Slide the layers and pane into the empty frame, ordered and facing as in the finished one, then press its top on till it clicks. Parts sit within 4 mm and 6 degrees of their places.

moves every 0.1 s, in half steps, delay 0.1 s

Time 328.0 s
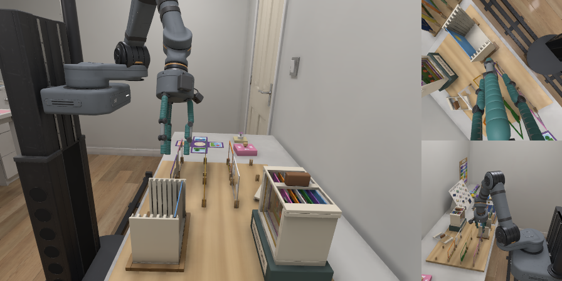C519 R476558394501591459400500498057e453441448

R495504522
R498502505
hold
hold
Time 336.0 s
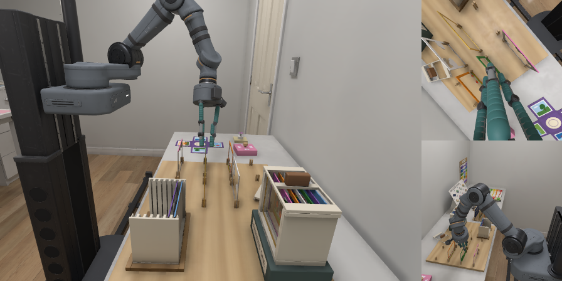C519 R497571440499592460400498499022e468452476

hold
hold
hold
R500480500
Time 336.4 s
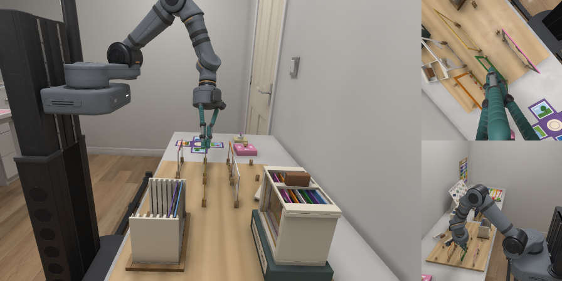C519 R497572440499592460400499499007e468453476

R500458500
R500434500
R499418498
R497406490
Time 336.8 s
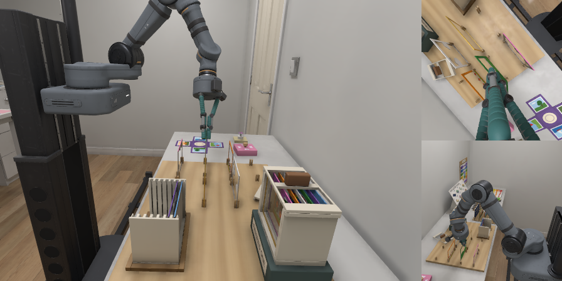C519 R497560440500592460400499498006e464447477

R496402478
R491412451
R485432425
R482460404
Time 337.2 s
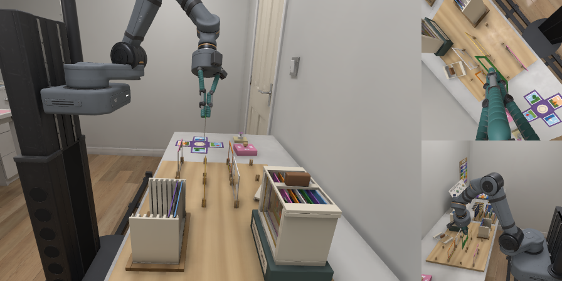C519 R496541432500592460400499498006e452437475

R479482394
R478494393497500499500
R478498393
R476500393
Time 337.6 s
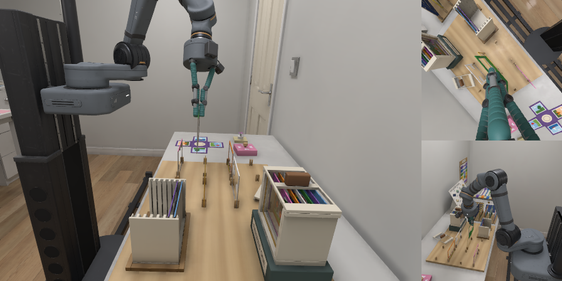C519 R491537410500592460400499498006e450435465

R478502393
R478502393
R477502395
R476500393
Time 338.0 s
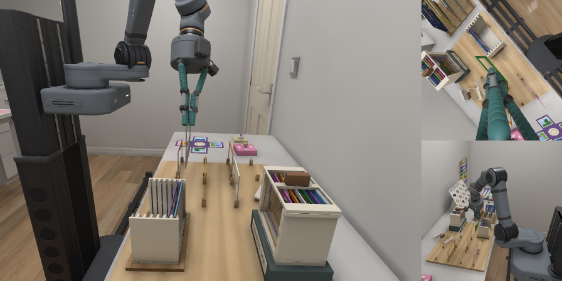C519 R486537386500592460400499498006e451436451

R477500395
R480502396
R482504404497500499500
R485512429
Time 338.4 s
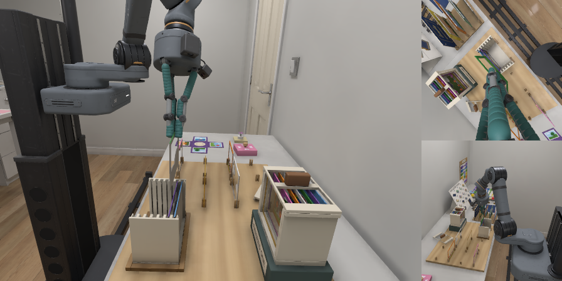C519 R481538363500592460400499499006e452438435

R489518461
R496512484
hold
hold
